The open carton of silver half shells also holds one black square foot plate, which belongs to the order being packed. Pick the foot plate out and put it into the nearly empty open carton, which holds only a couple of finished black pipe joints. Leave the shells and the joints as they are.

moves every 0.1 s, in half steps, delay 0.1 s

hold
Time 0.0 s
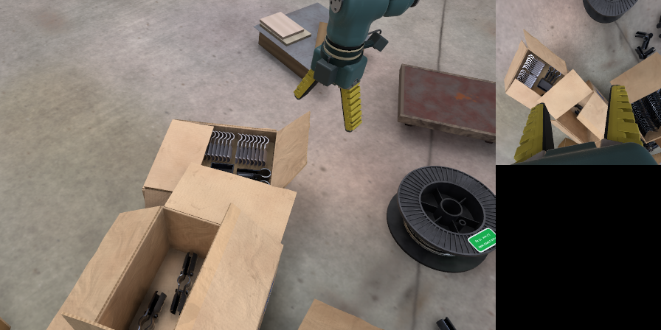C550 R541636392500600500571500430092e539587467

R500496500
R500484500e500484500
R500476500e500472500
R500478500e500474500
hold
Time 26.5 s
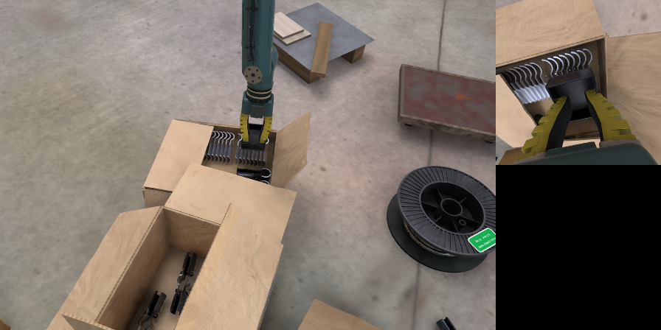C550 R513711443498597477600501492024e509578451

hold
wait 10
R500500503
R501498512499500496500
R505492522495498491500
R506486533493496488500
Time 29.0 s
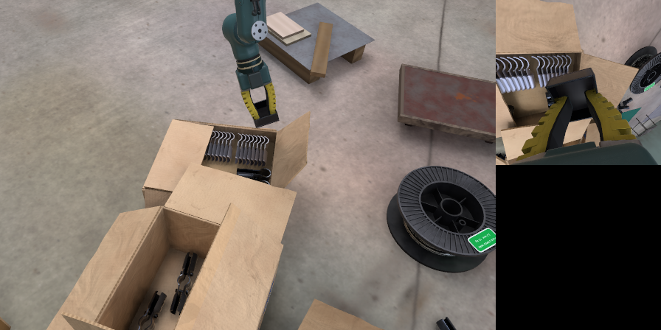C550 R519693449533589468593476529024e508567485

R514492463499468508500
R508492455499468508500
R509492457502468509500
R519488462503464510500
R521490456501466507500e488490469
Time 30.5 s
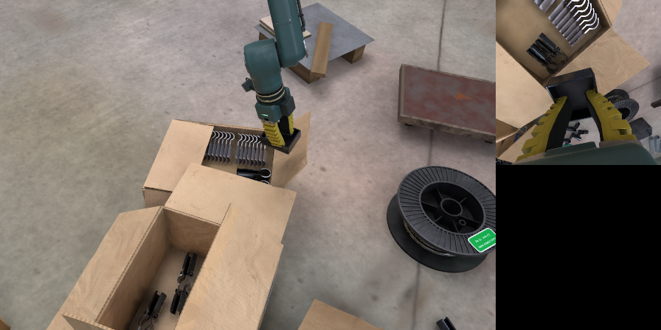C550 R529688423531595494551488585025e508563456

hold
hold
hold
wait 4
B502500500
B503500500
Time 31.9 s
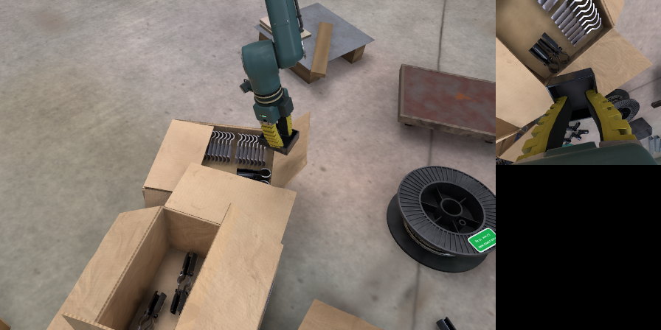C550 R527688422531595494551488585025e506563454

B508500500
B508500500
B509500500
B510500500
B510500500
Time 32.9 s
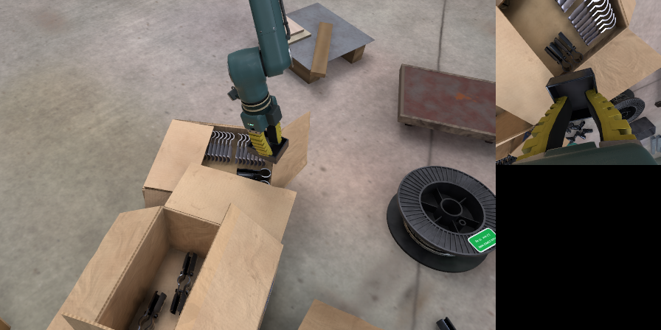C550 R520688414531595494551488585024e498563447

B510500500
B510500500
B510500500
B510500500
B509500500
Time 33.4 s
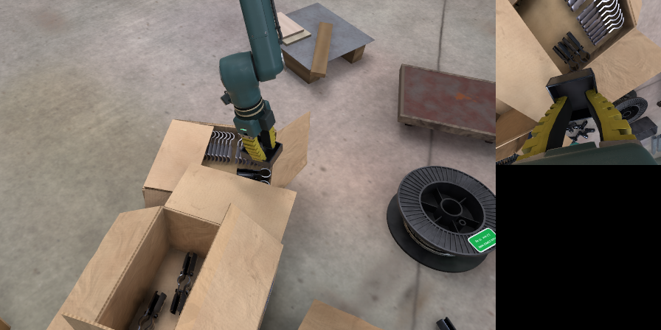C550 R516688410531595494551488585025e494563443

B508500500
B507500500
B506500500
B505500500
B505500500
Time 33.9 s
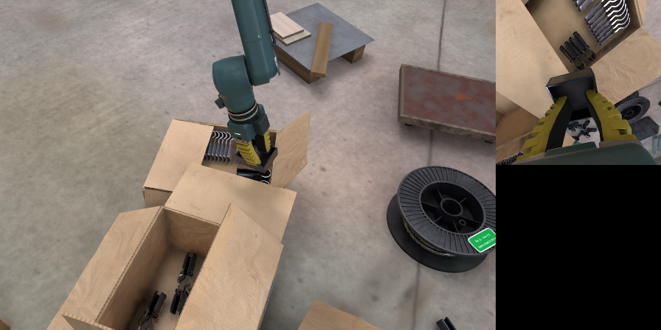C550 R513688407531595494551488585024e492563440

B504500500
B503500500
hold
hold
B501500500
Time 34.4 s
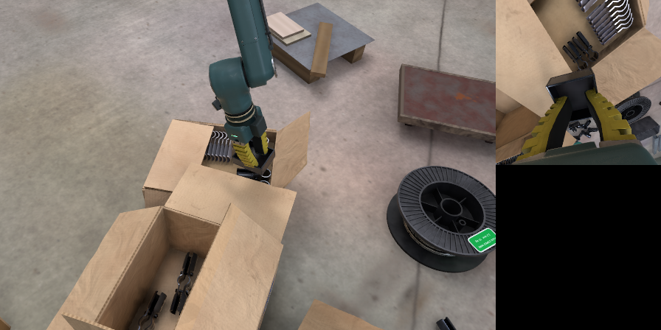C550 R512688406531595495551488585024e491563439

hold
B502500500
B503500500
B505500500
B506500500
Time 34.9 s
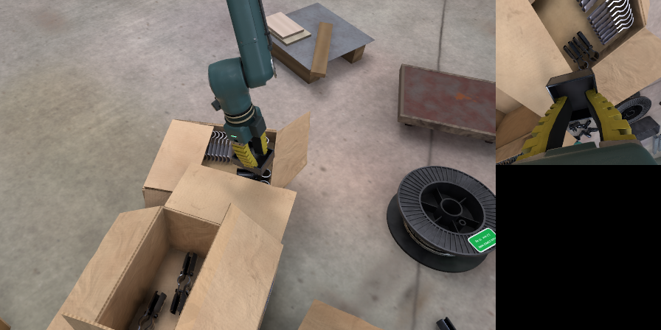C550 R512688405531595495551488585024e490563438

B506500500
B506500500
B507500500
B508500500
B509500500
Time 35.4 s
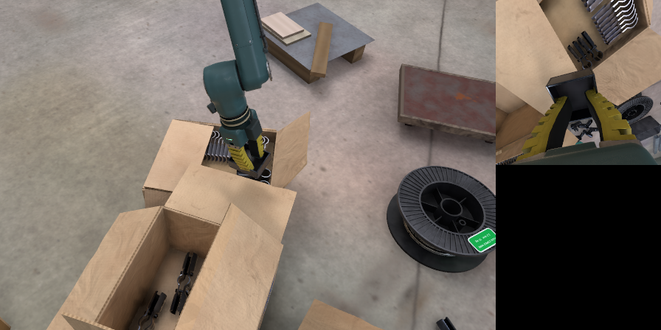C550 R509688403531595495551488585024e487563435

B510499500
B510499500
B510501500
B510501500
B510499500
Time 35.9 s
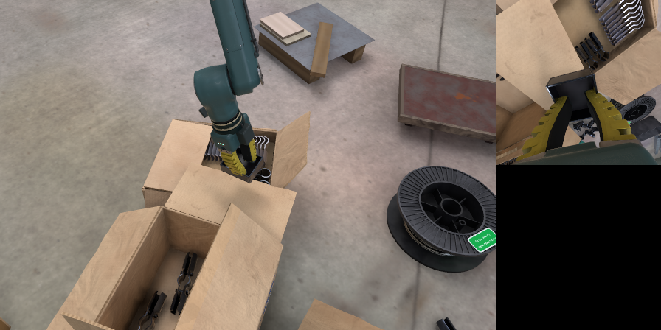C550 R505688399531595495551488585024e483563431

B510499501
B510500501
B511500500
B510500500
B510500500
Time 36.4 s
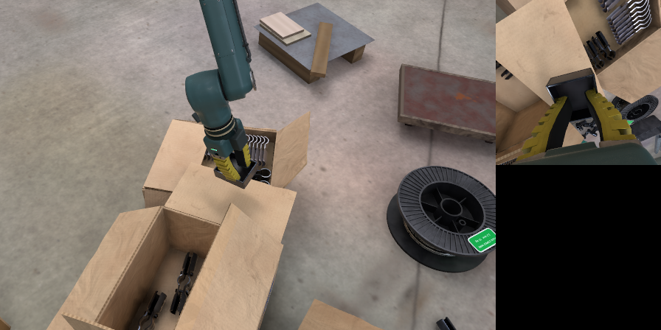C550 R501688395531595494551488586024e479563427

B509500500
B509500500
B508500500
B507500500
B506500500
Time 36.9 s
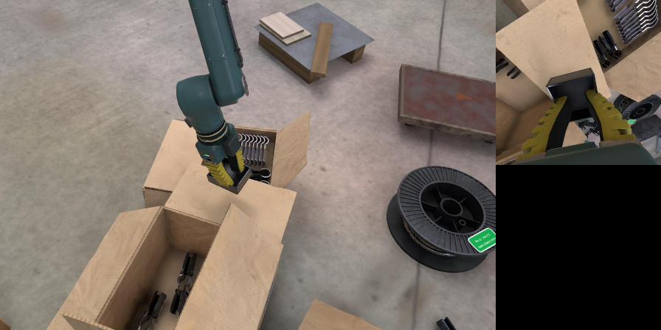C550 R497688391531595495550488586024e476563424

B506500500
B505500500
B504500500
B503500500
B502500500
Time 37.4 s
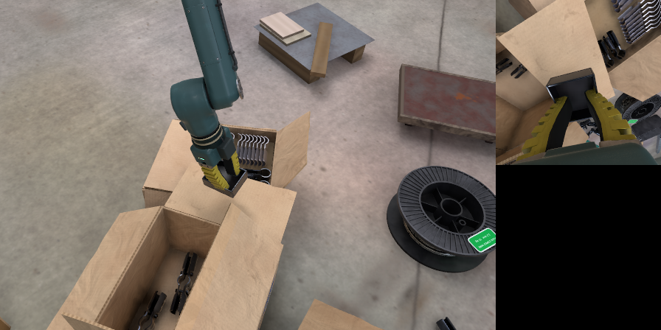C550 R496688389531595495550488586024e474563422

hold
B501500500
hold
B502500500
B503500500
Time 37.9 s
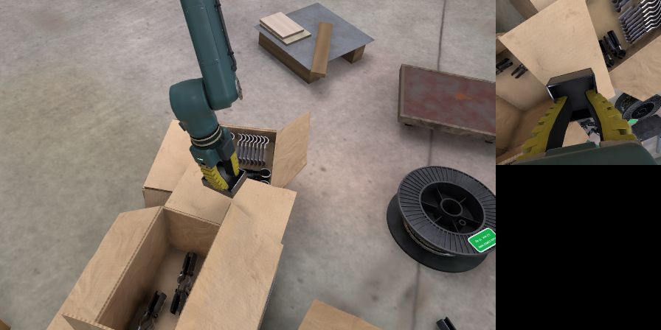C550 R495688389531595495550488586024e474563421

B504500500
B505500500
B506500500
B507500500
B507500500
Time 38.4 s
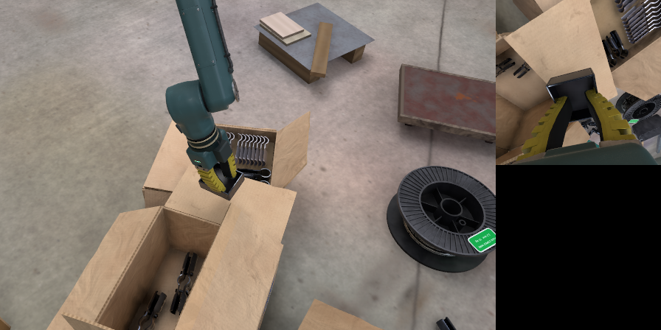C550 R493688387531595495550488586024e471563419

B508500500
B509500500
B509500500
B509500500
B510500500
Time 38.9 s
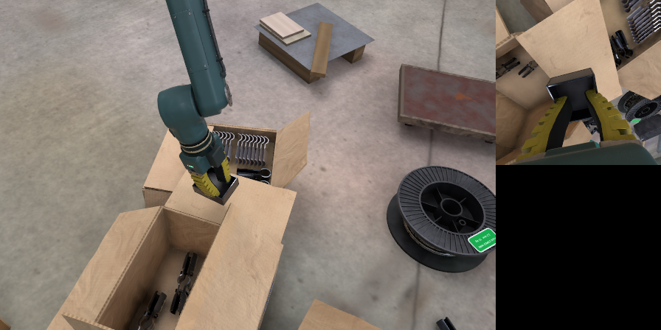C550 R490688383531595495550488586024e468563416

B511500500
B511500500
B510500501
B510500501
B510500500
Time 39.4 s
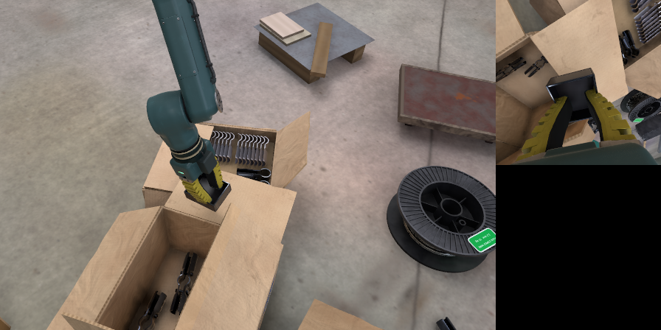C550 R486688379531595495550488586024e464563412

B510500500
B510500500
B509500500
B509500500
B508500500
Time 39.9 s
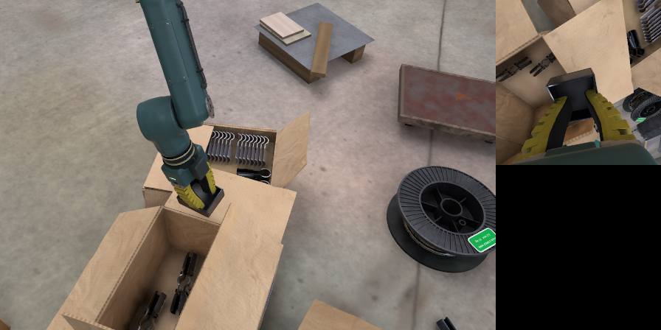C550 R482688375531595495550488586024e460563408

B508500500
B507500500
B506500500
B505500500
B504500500
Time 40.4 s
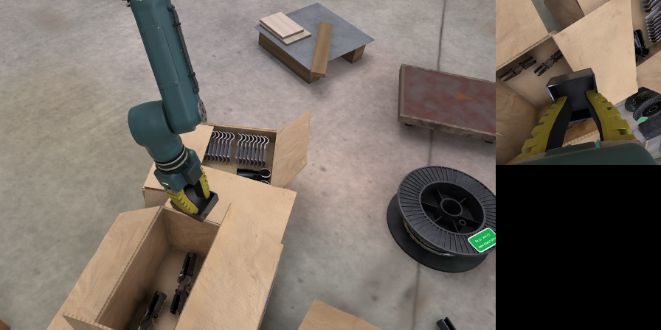C550 R480688373531595495550488586024e458563405

B503500500
B502500500
hold
B501500500
B502500500
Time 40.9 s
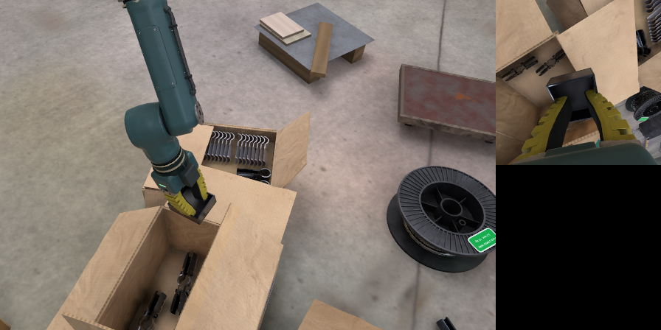C550 R479688372531595495550488586024e457563404

B503500500
B505500500
B506500500
B507500500
B509500500
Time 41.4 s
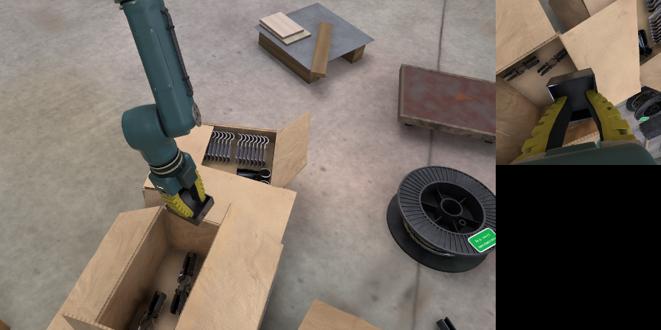C550 R477688370531595495550488586024e455563402

B510500500
B510500500
B510499500
B509499500
B509501500
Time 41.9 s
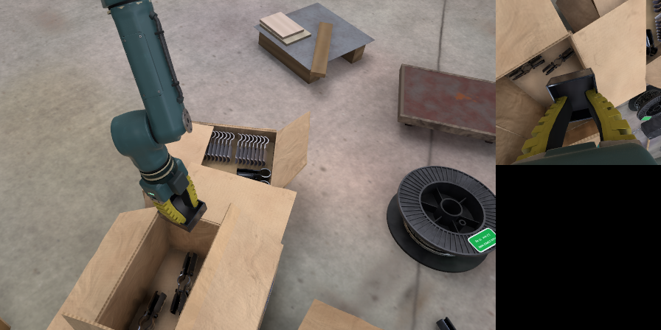C550 R473688366531595495550488586024e451563399

B508501500
B507499500
B506499500
B504500500
hold
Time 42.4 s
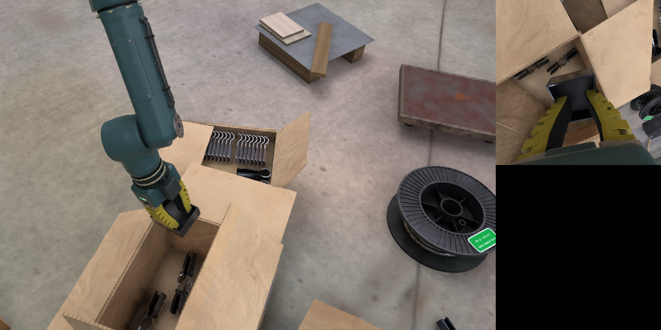C550 R470688364531595495550488586024e449563396

hold
hold
hold
hold
hold
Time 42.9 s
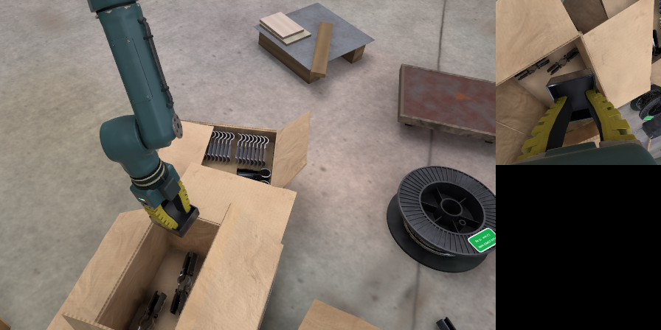C550 R470688363531595495550488586024e449563396

hold
R500500500
hold
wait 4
R500500500
R500508500e500508500
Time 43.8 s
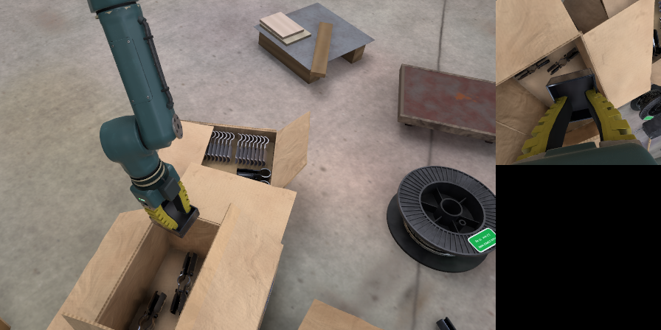C550 R470688363531595495550488586024e449563396

R500524500e498524501
R500538500e500538500
R500548500e502546496
R499552498e503548495
R499548498e502546496
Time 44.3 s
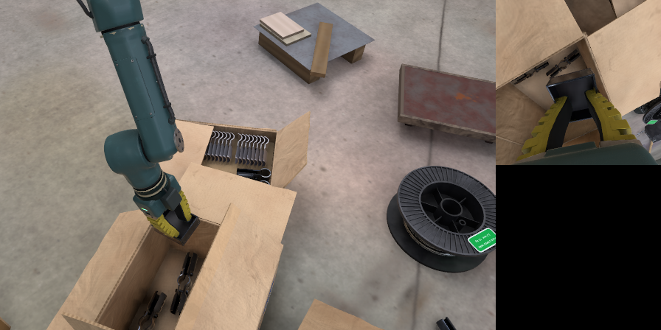C550 R470699363531595494550488586024e449574395

R500542500e498542501
R500540500e498542501
R500534500e497538505
R500520500e493526511
hold
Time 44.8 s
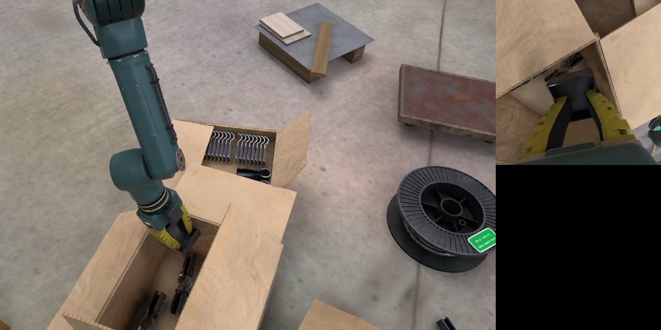C550 R470709363531595495550488586024e449584396

hold
hold
hold
hold
hold
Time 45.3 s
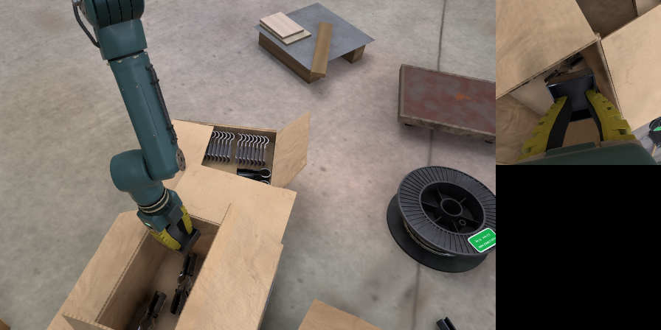C550 R470709363531595495550488586024e449584396

hold
hold
hold
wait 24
R502500499
R508504497498498501500
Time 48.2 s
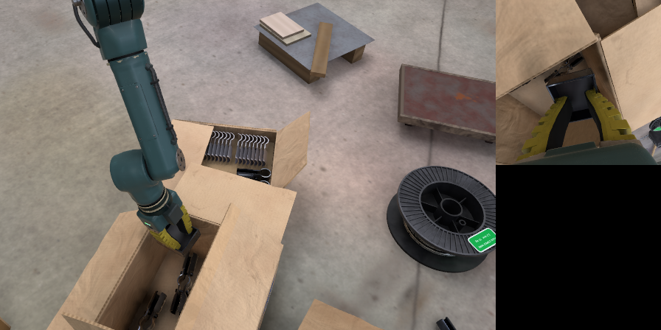C550 R470709363531595495550488586024e449584396

R518508494498494501500
R531512488496490501500
R543516484491488502500
R548520483492486503500e533516474
R548520483494486502500
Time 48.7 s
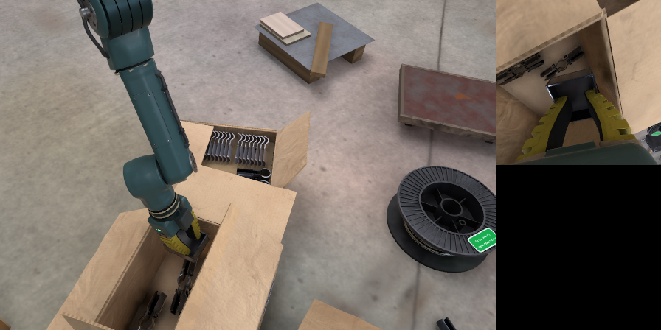C550 R478713360530595493543493590023e455587389

R546520484494486502500
R546520484492488503500
R537514486494490502500
R524506491497492500500
R504504499498496501500
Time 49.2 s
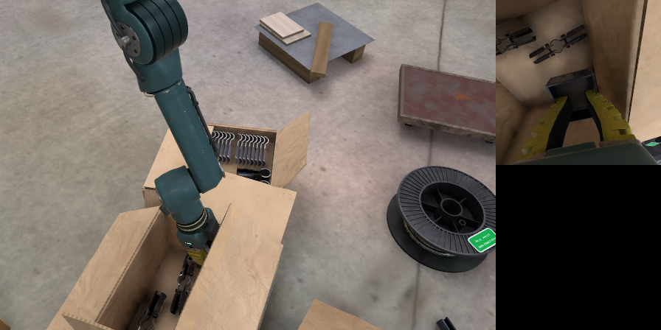C550 R490718356529595490533500595023e466590383

hold
hold
R502500499500500500491
R500500500500500500491
R500500500500500500491
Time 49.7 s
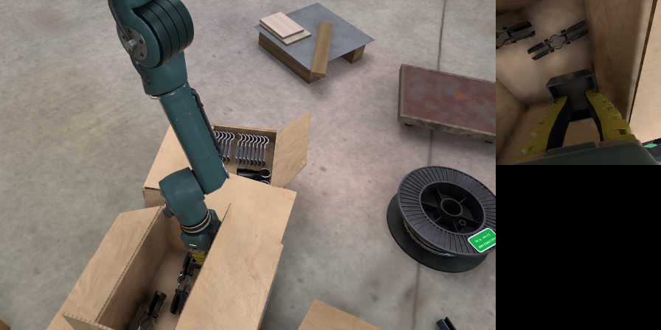C550 R490718356529595490532500595019e467590382

R502498499500500500493
R500500500500500500491
hold
hold
hold
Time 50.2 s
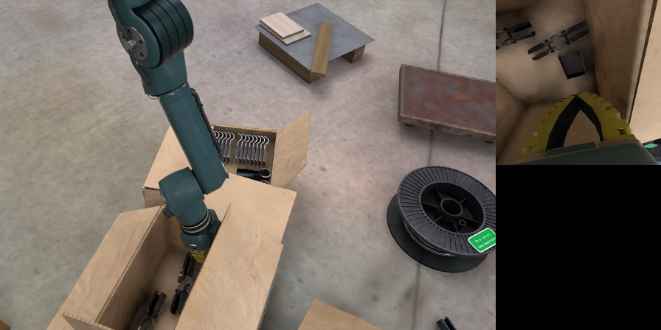C550 R490718356529595490532500595000e467590382

hold
hold
R494492502502502499500
R485482504
R470470511503504500500
